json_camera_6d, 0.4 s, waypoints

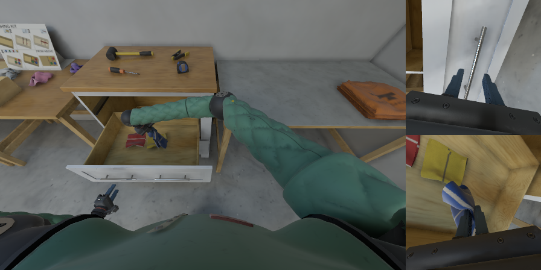R -325 -26 907, 29 31 90, 69 -72 2, 8. L -530 325 813, -1 -52 86, 0 86 52, 39. Base. Head 0 53. Camera 1371, 1 -60 -80
{"right": {"position": [-0.325, -0.026, 0.907], "rotation": [-0.662, -0.617, 0.426, 0.690, -0.724, 0.022], "gripper": 0.008}, "left": {"position": [-0.530, 0.325, 0.813], "rotation": [1.000, -0.007, 0.006, 0.003, 0.856, 0.517], "gripper": 0.039}, "base": [0.000, 0.000, 0.000], "head": [0.000, 0.919]}

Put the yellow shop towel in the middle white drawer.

{"right": {"position": [-0.389, 0.021, 0.892], "rotation": [-0.306, -0.766, 0.565, 0.931, -0.364, 0.011], "gripper": 0.004}, "left": {"position": [-0.530, 0.326, 0.813], "rotation": [1.000, -0.008, 0.005, 0.004, 0.856, 0.516], "gripper": 0.039}, "base": [0.000, 0.000, 0.000], "head": [-0.001, 0.919]}
